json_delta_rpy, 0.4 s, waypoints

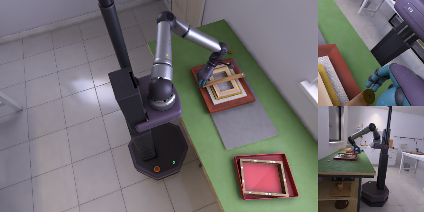R 385 100 918, 0 0 -100, -91 -42 -1, 36, tips 15 21 124, 24 72 125, 6 72 125, -10 41 66, -21 39 59. Base. Camera -83 -459 1989, 12 43 -90, 94 -35 -4

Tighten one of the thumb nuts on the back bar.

{"arm": {"position": {"x": -0.3, "y": -0.1, "z": -0.1}, "rotation": {"roll": -0.1, "pitch": -0.1, "yaw": -0.1}, "grip": 0.26, "thumb": {"thumb_x": 0.0, "thumb_y": 5.0, "thumb_z": 0.0}, "index": {"index_x": -1.0, "index_y": -6.0, "index_z": 0.0}, "middle": {"middle_x": 0.0, "middle_y": -5.0, "middle_z": 0.0}, "ring": {"ring_x": 0.0, "ring_y": 0.1, "ring_z": 0.1}, "little": {"little_x": 0.2, "little_y": -0.1, "little_z": -0.1}}}
